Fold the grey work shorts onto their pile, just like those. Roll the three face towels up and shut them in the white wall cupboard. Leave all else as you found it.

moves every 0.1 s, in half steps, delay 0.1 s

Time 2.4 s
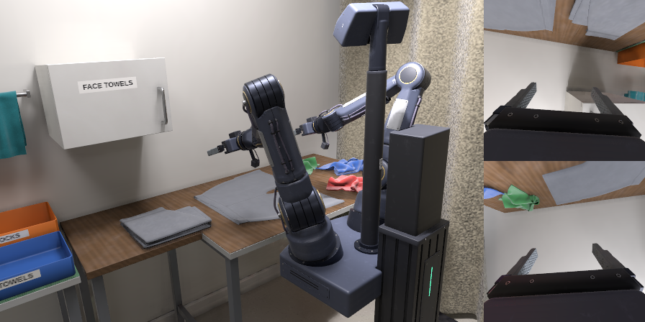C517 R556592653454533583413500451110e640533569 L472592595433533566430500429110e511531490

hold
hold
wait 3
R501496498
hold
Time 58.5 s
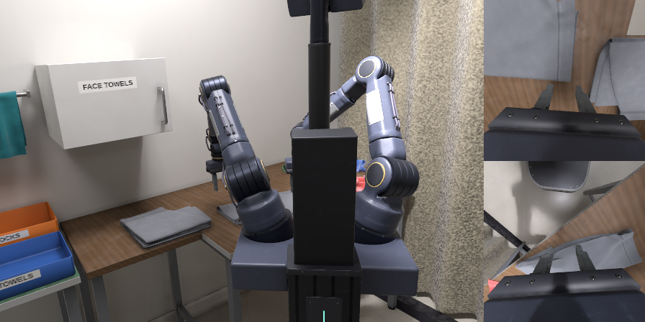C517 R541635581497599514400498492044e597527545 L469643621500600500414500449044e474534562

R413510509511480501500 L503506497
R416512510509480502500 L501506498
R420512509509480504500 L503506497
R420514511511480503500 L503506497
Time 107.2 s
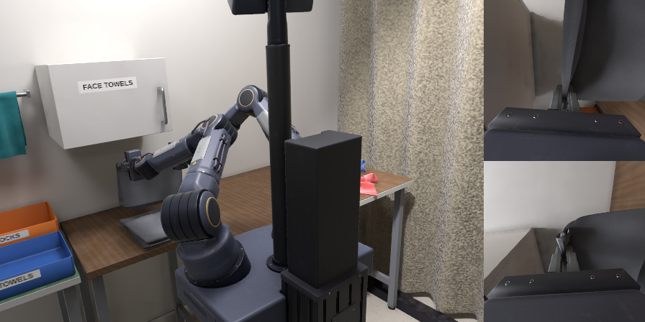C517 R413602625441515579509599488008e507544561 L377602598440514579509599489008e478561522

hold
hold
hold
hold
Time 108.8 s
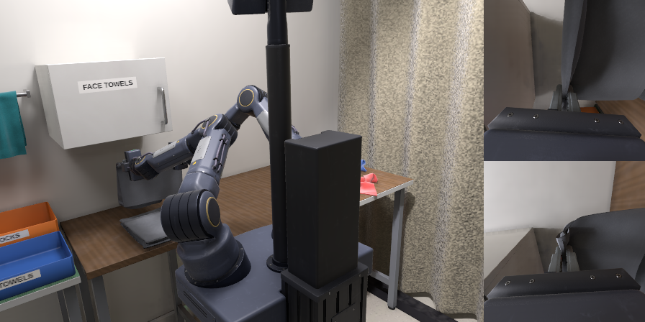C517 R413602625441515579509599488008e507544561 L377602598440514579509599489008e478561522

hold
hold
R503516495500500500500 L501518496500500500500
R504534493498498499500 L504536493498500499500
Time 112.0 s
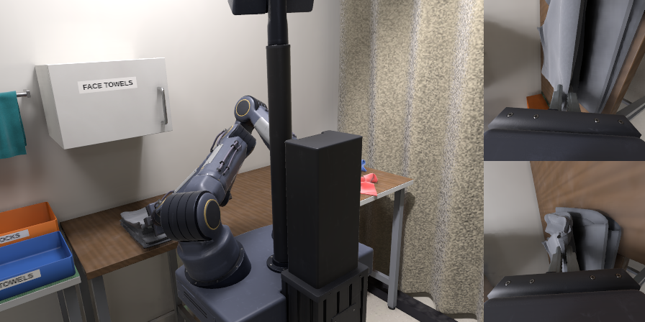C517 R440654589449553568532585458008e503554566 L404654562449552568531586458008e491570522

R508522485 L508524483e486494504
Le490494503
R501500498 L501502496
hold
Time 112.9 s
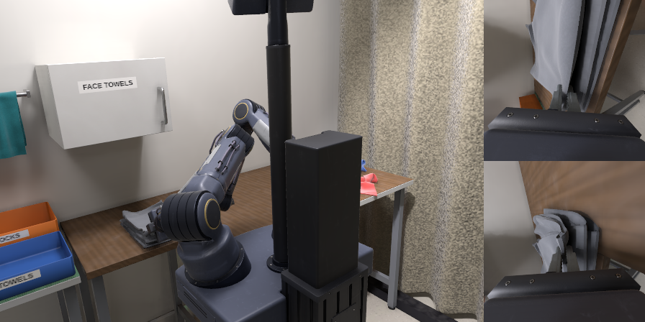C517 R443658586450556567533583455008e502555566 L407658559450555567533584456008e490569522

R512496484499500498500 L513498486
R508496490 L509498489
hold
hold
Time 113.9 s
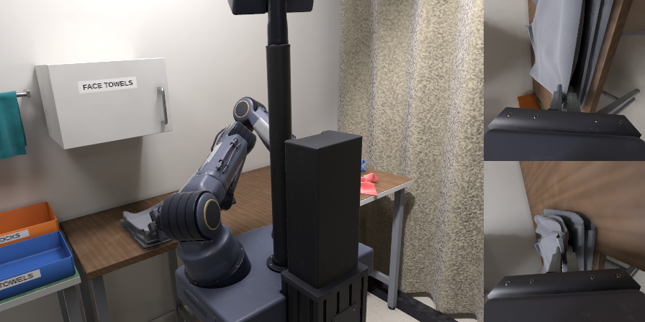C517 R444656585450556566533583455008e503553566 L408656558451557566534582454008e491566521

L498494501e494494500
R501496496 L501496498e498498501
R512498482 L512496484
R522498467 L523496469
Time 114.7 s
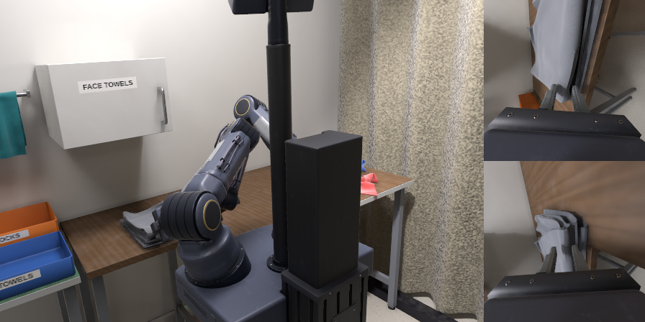C517 R449654578450556566533583455030e503551564 L413654551451557566534582454030e496563518

R523472469492500494500 L523472469495500495500
R519468470492500494500 L519466472492500494500
R516464475490500494500 L515464477490500494500
R513464480490500492500 L513464480490500492500
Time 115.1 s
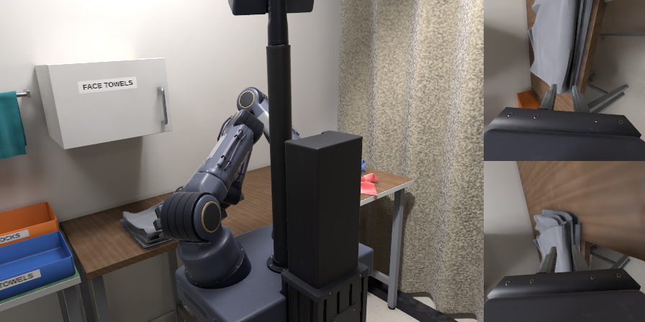C517 R454649572453561563537579451030e508542561 L418649545453562563537578450030e496551512

R512462484489500491500 L512462482489500491500
R510462485489500491500 L510462483487500491500
R510460485487500491500 L510460485487500491500e470424444
R508458485487500491500 L509458487489500491500e465426439
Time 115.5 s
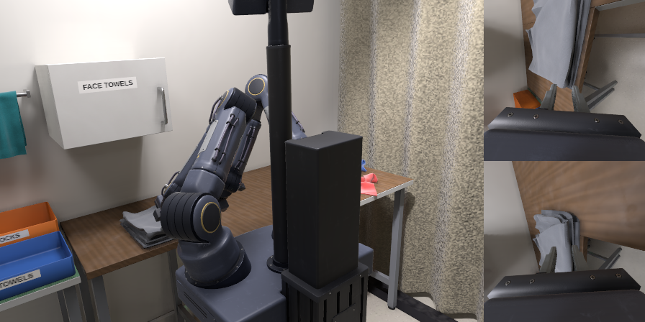C517 R456641569457569558541572445030e517532555 L420641542457570557542571444030e490535501

R507454488489500491500 L508454490489500491500e450422431
R506458490490500492500 L504456493490500492500e443430428
R503472495493500496500 L503470495493500496500
hold
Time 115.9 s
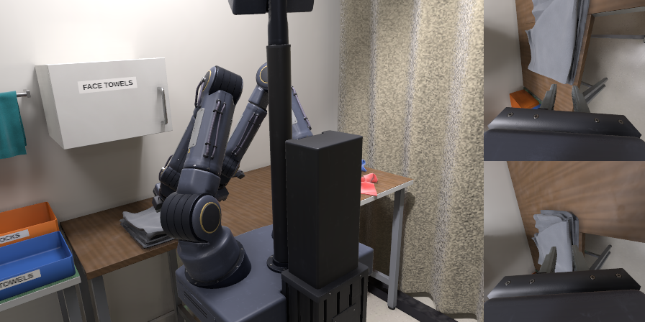C517 R458632567461576552545565439030e525524549 L421632540462577552546564439030e481522488

R500498500
hold
hold
hold
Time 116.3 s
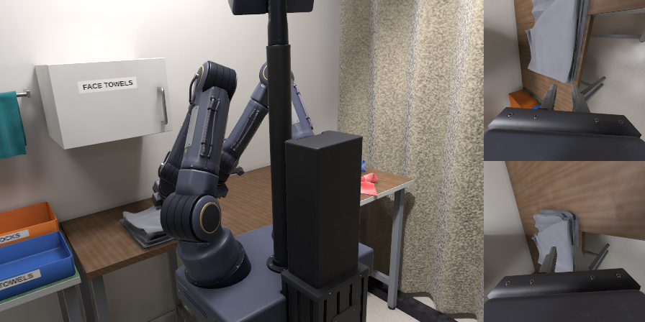C517 R457632567461576551546564439030e525524549 L421632540462577551546564438030e481521488

Le482494496
Le468488490
Le461486488
Le464488489
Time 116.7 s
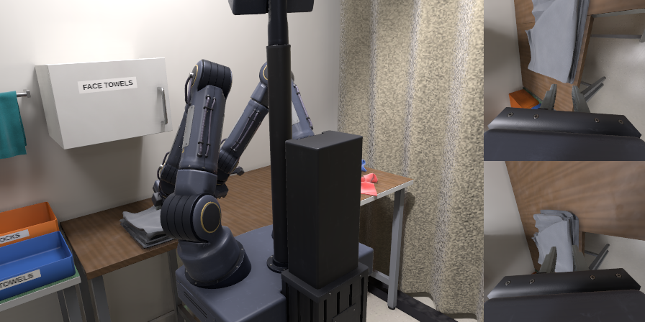C517 R457632567461576551546564439030e525524549 L421632540462577551546564438030e476520486

Le466490490
Le466490489
Le466492489
Le466492490
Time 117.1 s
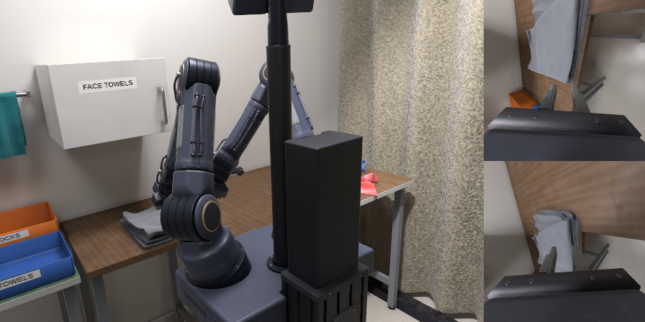C517 R457632567461576551546564439030e525524549 L421632540462577551546564438030e469518484

Le464492491
Le462494490
Le459494488
Le457496487
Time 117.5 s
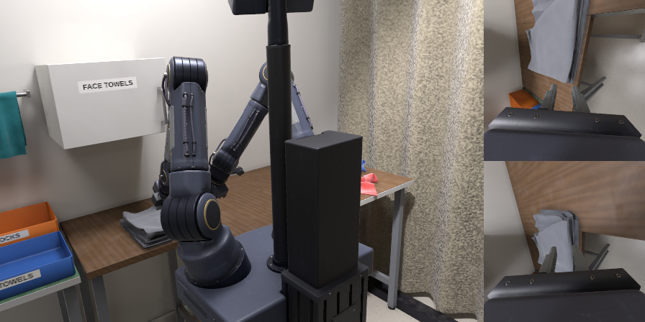C517 R457632567461576551546564439030e525524549 L421632540462577551546564438030e462516481

Le453496486
L500498500e448498485
Le443500482
R504498499498504501540 L500492500501502504530e454500482
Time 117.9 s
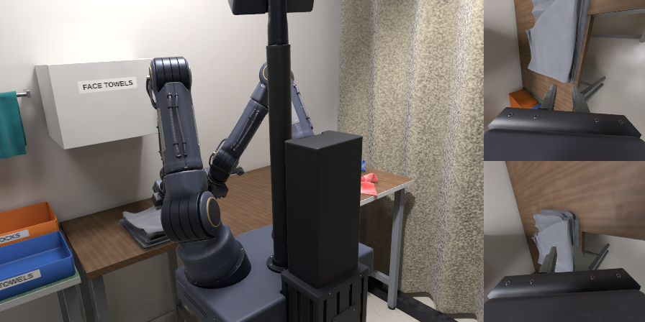C517 R457632567461576551546564439030e525524549 L421632540462577551546564438030e452516478

R513496501492512502540 L499476498499508513500e484494478
R521492501485520504540 L502460499498514523500
R527490501483524505540 L503452503499518527500
R528490503480526503540 L504450505500518529500
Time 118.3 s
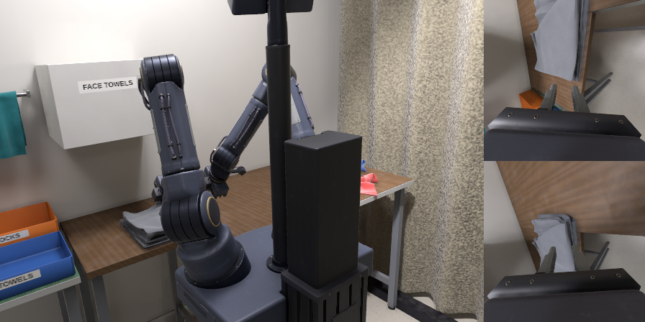C517 R461631567466580549536560428047e529522548 L421625541456572554532569434044e452514473

R525492501482524503540 L502452506499518527500
R525492501481526505540 L504450507499518527500
R527492501483526505534 L504448507499518527500
R528492503483526505500 L506448509500518529500
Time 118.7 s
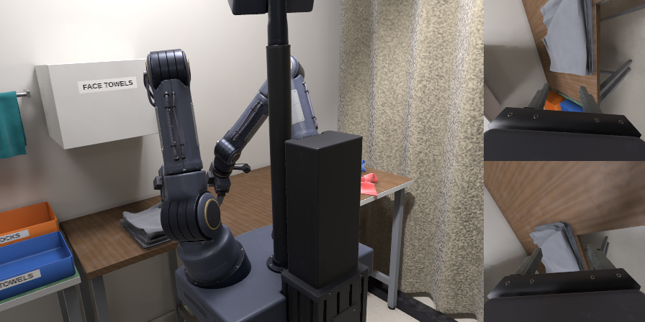C517 R466629568472585544520550416104e534520547 L422615542451564559509572431060e457511467

R528492503482524503500 L509448510500516529500
R528492503480524503500 L509448512500516529500
R528490503481524505500 L510446514500518529500
R530492502483526505500 L509446512499518527500
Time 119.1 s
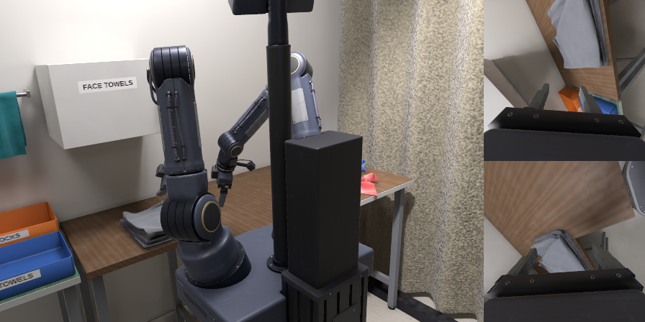C517 R472628569476590536503538408109e541519546 L423605545446553565486571431060e460510461

R530492502483526505500 L509446512499518527500
R527492501482526503500 L510446514499516527500
R528492503482526503500 L510446514498514530500
R530494504484526500500 L511444516498512530500e520498482
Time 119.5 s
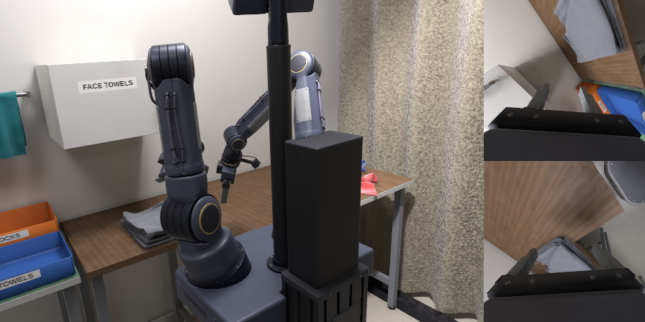C517 R478626570480594529485526405109e546519545 L425594548445544571464565432060e460509455

R530492504485526500500 L509446518496506530500e529498492
R530492502487528497500 L508446523494502531500
R532492504487530497500 L508444529492500533500
R530494504489530497500 L507444533494502533500
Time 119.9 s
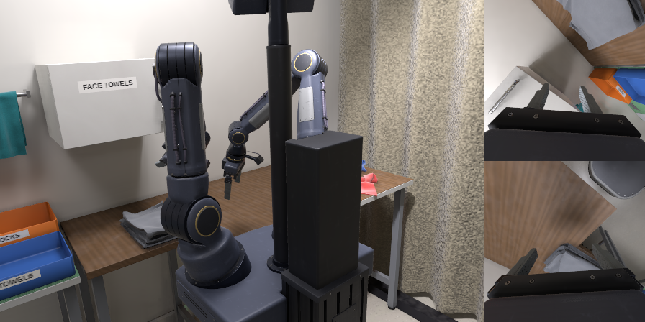C517 R484625571486596522466517408109e550518544 L427583553438534571449552431060e466509455

R531494506489528497500 L507444535494502533500
R531492506486528495500 L507442540494502533500
R533492506486530495500 L508442545494502533500
R532492504487530497500 L509442549494502533500
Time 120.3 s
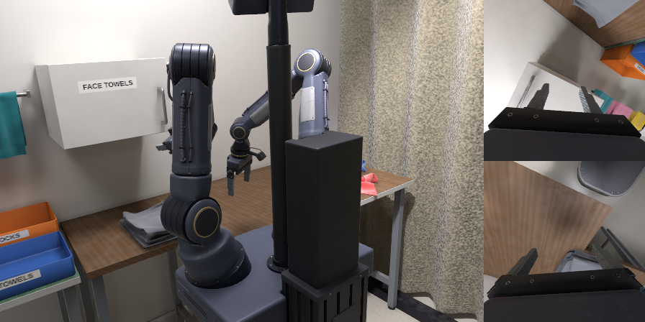C517 R490624573493599516448510415109e553518543 L428571562433523571438535430060e473510459

R532494504489528497500 L508440554494500533500
R533494506488528495500 L509440556494500531500
R531492506486528495500 L507442558494502531500
R531492506487528497500 L507440558494502533500
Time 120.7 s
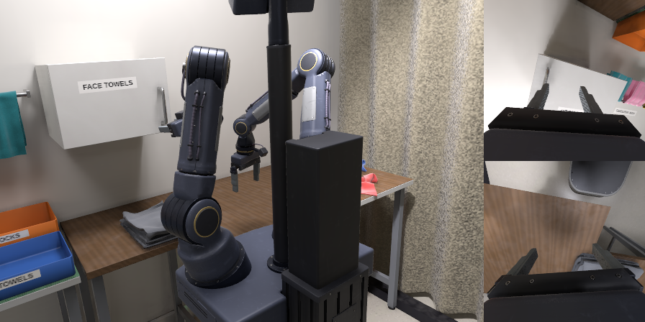C517 R497623574498600507431504427109e555518542 L430559574430511570432517429060e480512466

R533494506487530497500 L508440560492502533500
R530494504489526497500 L511444555493502529500
R517496502493516498500 L506466531496502518500
hold
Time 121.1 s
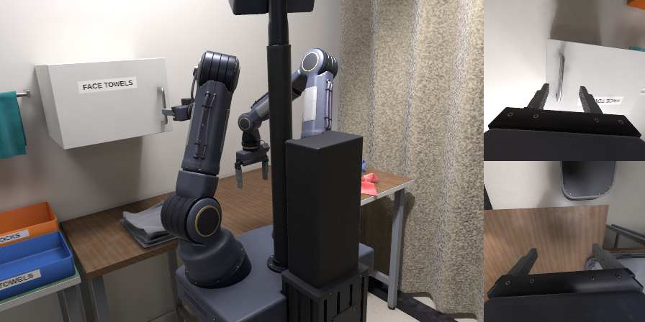C517 R502622576500600500420500440109e557518542 L432549585429500571429500429060e484515473

R499498496
hold
hold
L482500517502500499480e504510522
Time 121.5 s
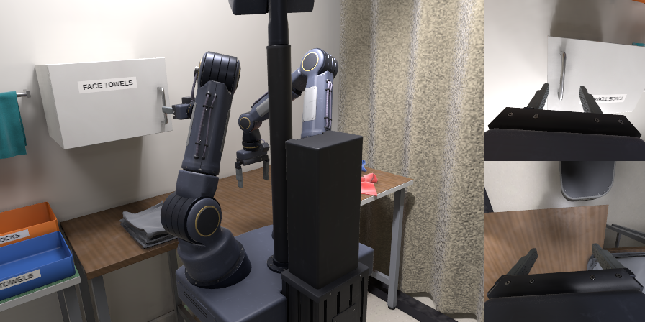C517 R502622575500600500420500440109e557518542 L431549585430500571429499430060e484515473

L462500537
L451500549
L458498543
L474498526
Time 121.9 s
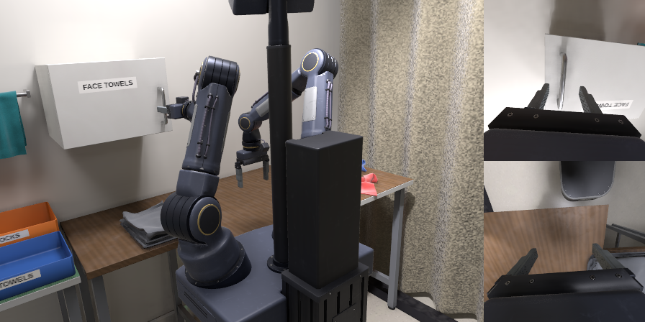C517 R502622576500600500420500440109e557518542 L423549594429500571429500429044e482519482

hold
hold
hold
hold
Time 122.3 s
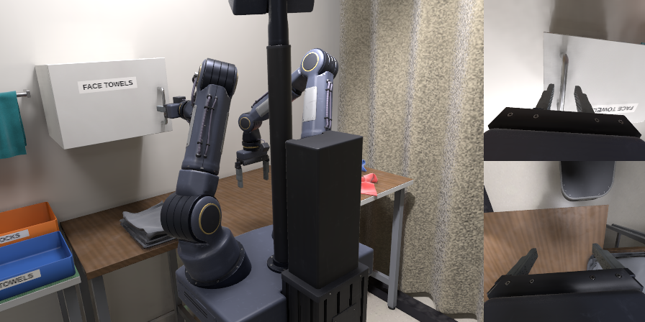C517 R502622575500600500420500440109e557518542 L422549595430500571429500430040e482519483

hold
L498498499
L494498502
L491498505
L489498505
L491498505
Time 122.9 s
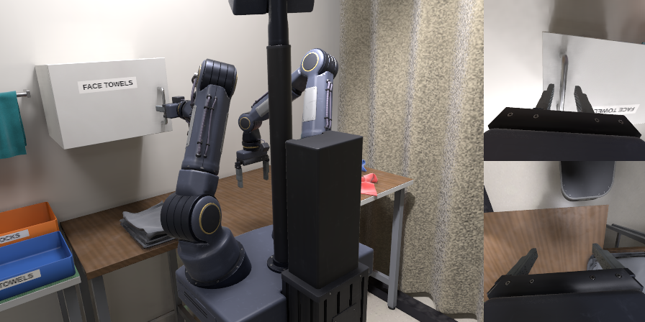C517 R502622575500600500420500440109e557518542 L420549597429500571429500429040e481520485

L493498504
L491498505
L489498505
L491498505
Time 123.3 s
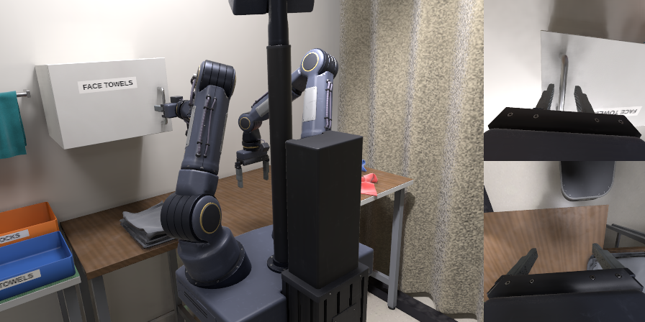C517 R502622575500600500420500440109e557518542 L418549598429500571429500429040e480521486

L491498505
L491498505
L491498505500498500500
L493498504
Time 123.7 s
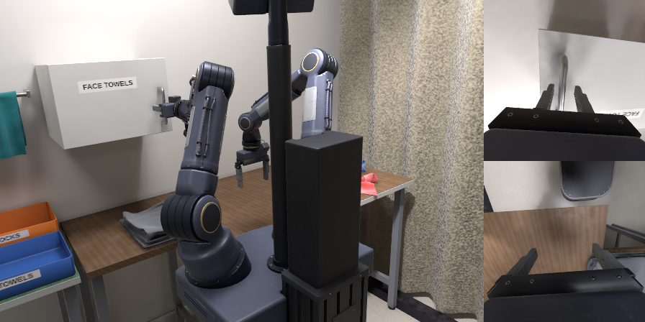C517 R502622575500600500420500440109e557518542 L417549600429500571429500429040e479521488

L496498501500500500500
hold
hold
hold
hold
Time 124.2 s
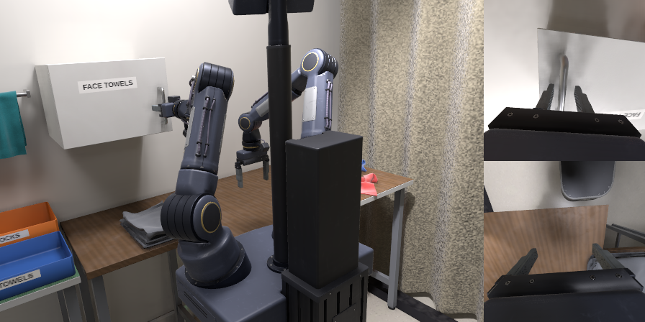C517 R502622575500600500420500440109e557518542 L416549601429500571429500429040e479522489

L501498496500500500460
hold
L501498498
hold
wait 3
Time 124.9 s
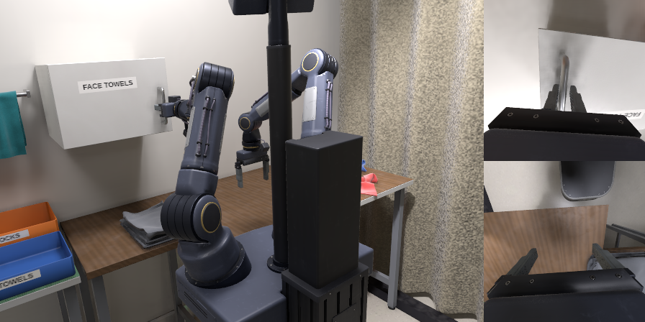C517 R502622576500600500420500440109e557518542 L417549601429500571429500429012e480522489

hold
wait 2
L494498491
L497498488
L498498484
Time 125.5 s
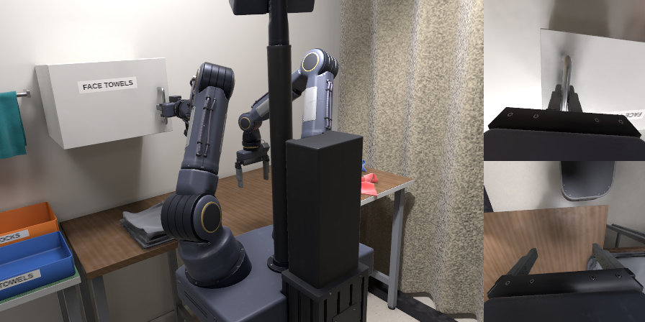C517 R502622576500600500420500440109e557518542 L418549601430500571429500430012e480521488

L499498482
L501498479
L502498477
L503498472
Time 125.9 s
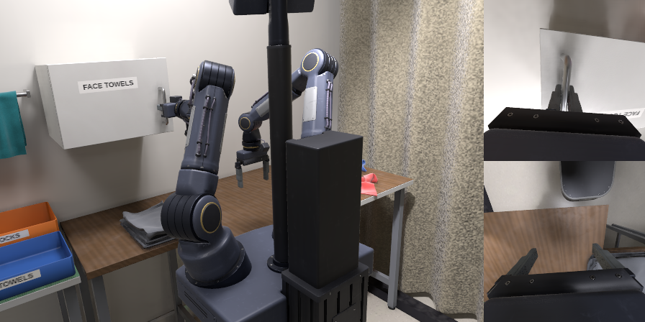C517 R502622575500600500420500440109e557518542 L419549598430500571429500430012e480520486

L504498470
L506498467
L507498465
L510498460
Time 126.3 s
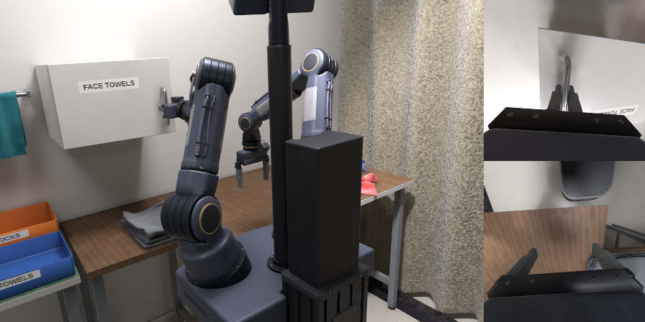C517 R502622575500600500420500440109e557518542 L421549593430500571429500430012e481518481

L511498458
L513498457
L515498457
L517498456
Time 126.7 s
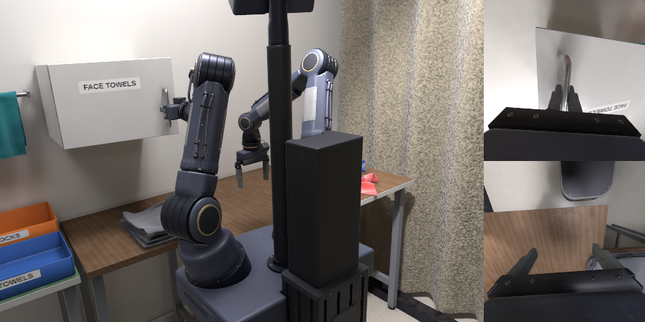C517 R502622575500600500420500440109e557518542 L424549585429500571429500429012e481515474

L521498455
L525498456
L527498455
L532498456
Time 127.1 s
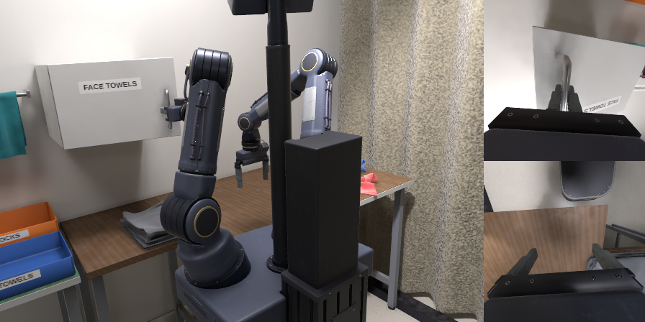C517 R502622575500600500420500440109e557518542 L427549575429500570430500429012e480512466

L536498457500504500500
L538498458500508500500
L543498459500512500500
L547498458500518500500
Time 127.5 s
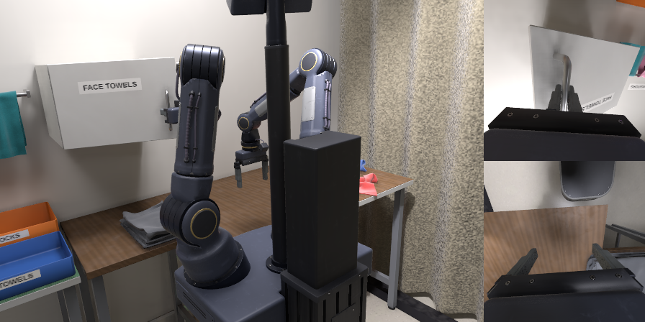C517 R501622575501600500420500440109e557518542 L428549566431500572428500431012e476510456

L547498458500524500500
L549498458499530498500
L547496458498532499500
L544496465498528501500
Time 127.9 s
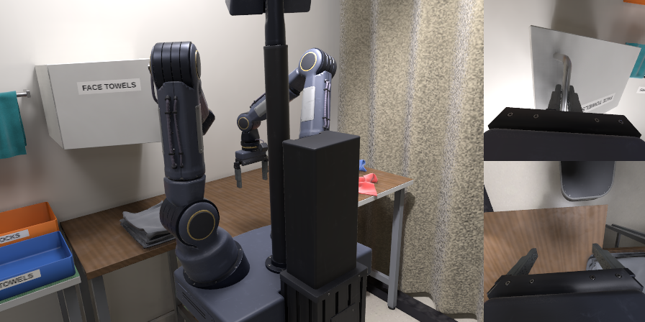C517 R501622575501600500420500440109e557518542 L430549557443501582418500443012e460508441

L543496484
L543496497
hold
hold
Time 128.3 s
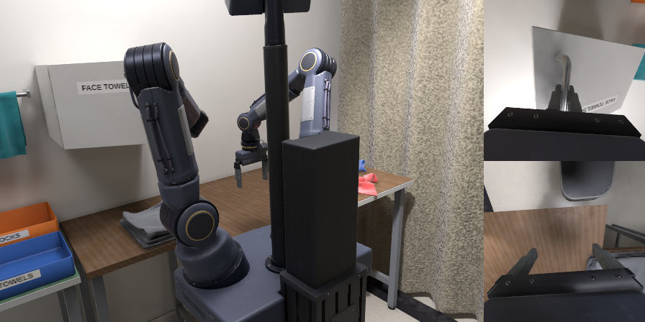C517 R502622575501600500420500440109e557518541 L430549555446501584416500446012e455509438

L533496483500514500500
L524496465500518500500
L520496453500520500500
L518496454501518502500
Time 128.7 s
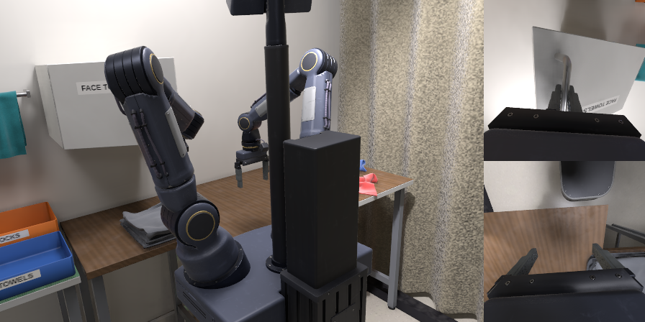C517 R502622575500600500420500440109e557518541 L430549549453501589411500453012e442513429

L517494456501518502500
L515494455500518500500
L514494453500518500500
L510494454500518500500
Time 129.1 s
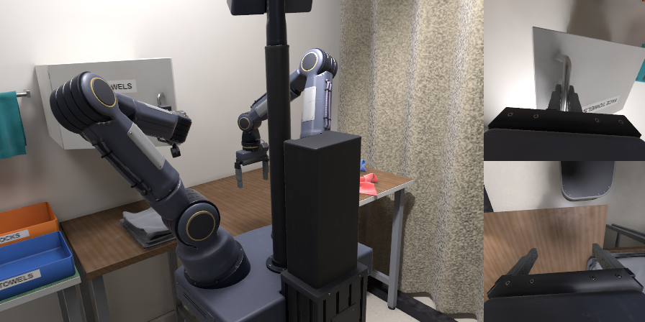C517 R502622575500600500420500440109e557518542 L429549540463501593407500463012e422526417

L508494454502518499500
L507494457502516501500e452572445
L511494470502510501500e472546466
hold
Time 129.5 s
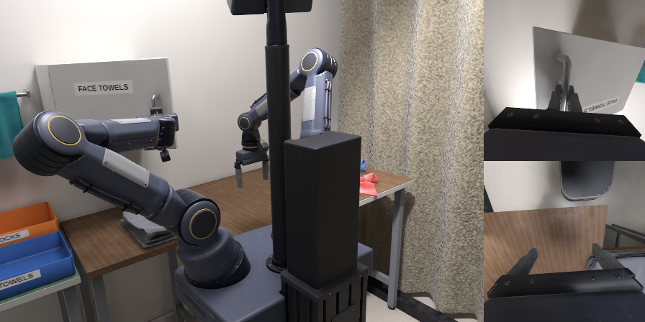C517 R502622575500600500420500440109e557518542 L428549533472501596404500472012e412539406

hold
L516494498
L515494494
L507494481500508500500
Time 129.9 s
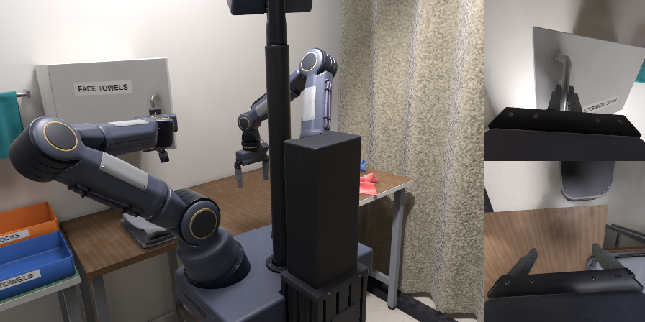C517 R502622575500600500420500440109e557518542 L428549532472501596404500472012e412540405

L499496467500514500500
L494496456501518502500
L492496456501516502500
L491496459502516501500e534546433
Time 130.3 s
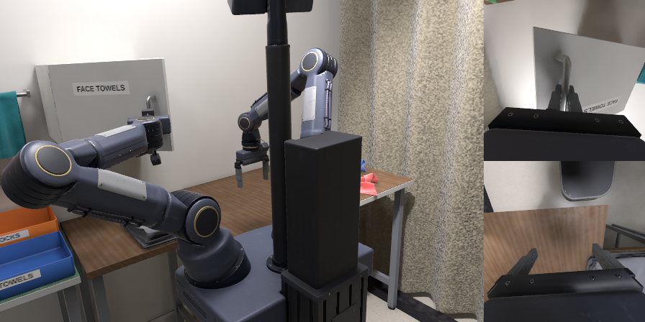C517 R502622575500600500420500440109e557518542 L426549525482502598402500482012e413550393

L491496461502516501500e553526436
L491498465500512500500e571500448
L492496471501508502500e585474460
L494494477502506501500
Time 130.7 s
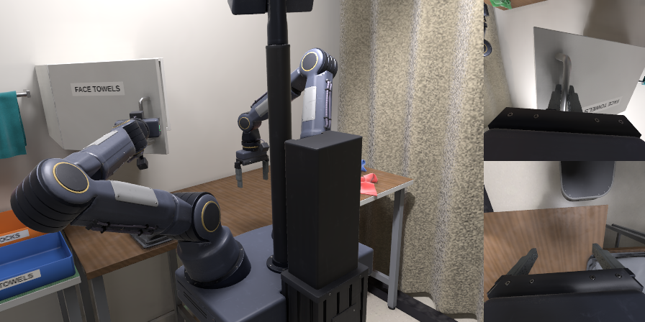C517 R502622575500600500420500440109e557518542 L423549518492501600400500492012e428551382

L493494475502508501500
L487494468501510502500
L484496463501514502500
L483496461500514500500
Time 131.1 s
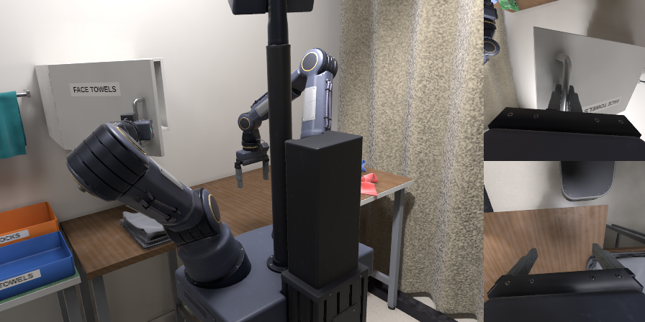C517 R502622575500600500420500440109e557518542 L421549513500501600400500500012e450539382

L481496462500514500500
L479496462500514500500
L480496466501514502500
hold
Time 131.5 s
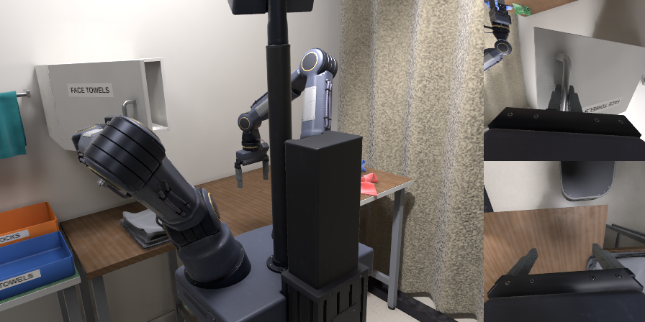C517 R502622575500600500420500440109e556518542 L416549505510501599401500510012e454537382

L498496494
hold
hold
L491496484500504500500
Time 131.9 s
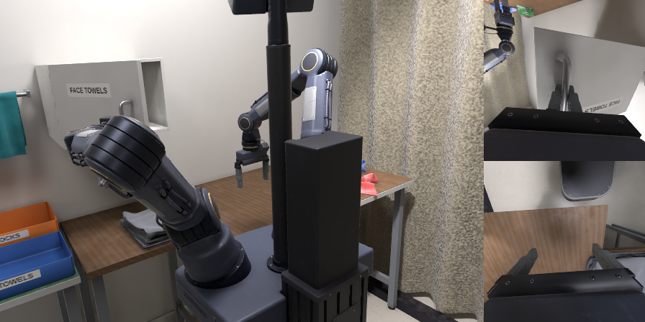C517 R502622575500600500420500440109e557518542 L416549504511501599401500511012e454537382

L481496470500510500500
L475496461501512502500
L475496463501510502500
L474496466502510499500
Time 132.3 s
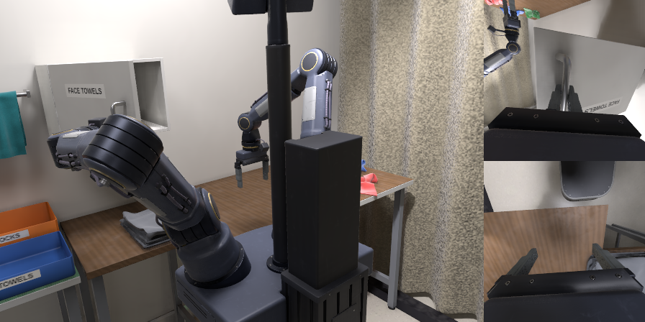C517 R502622575500600500420500440109e557518542 L411549498519502598402500519012e452537383

L474496466502512499500
L474496466502512499500
L472496466501512502500e480494512
L473496468501510502500e478494512
